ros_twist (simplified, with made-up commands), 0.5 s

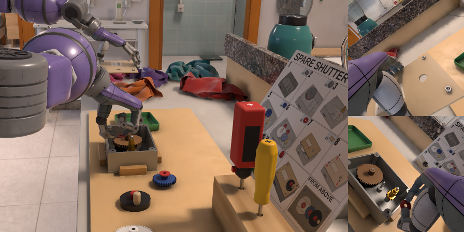R 475 -66 94, 1 0 -100, 94 34 1, 7, tips 17 31 107, 18 61 108, 6 45 64, -10 42 57. L 500 430 132, 11 -4 -99, -99 0 -11, 96, tips 15 16 120, 21 -112 120, 4 -112 121, -12 -112 119. Base. Camera 414 -905 445, 19 92 -33, 98 -19 3

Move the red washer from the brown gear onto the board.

right_twist: {linear: {x: -0.021, y: -0.091, z: -0.109}, angular: {x: 0.00, y: 0.00, z: 0.00}}
right_gripper: {position: 0.002}
right_thumb: {thumb_x: 0.000, thumb_y: 0.000, thumb_z: 0.000}
right_index: {index_x: 0.000, index_y: 0.000, index_z: 0.000}
right_middle: {middle_x: 0.000, middle_y: 0.000, middle_z: 0.000}
right_ring: {ring_x: 0.000, ring_y: 0.000, ring_z: 0.000}
left_twist: {linear: {x: 0.000, y: 0.000, z: 0.000}, angular: {x: 0.00, y: 0.00, z: 0.00}}
left_gripper: {position: 0.096}
left_thumb: {thumb_x: 0.000, thumb_y: 0.000, thumb_z: 0.000}
left_index: {index_x: 0.000, index_y: 0.000, index_z: 0.000}
left_middle: {middle_x: 0.000, middle_y: 0.000, middle_z: 0.000}
left_ring: {ring_x: 0.000, ring_y: 0.000, ring_z: 0.000}
cmd_vel: {linear: {x: 0.000, y: 0.000}, angular: {z: 0.000}}
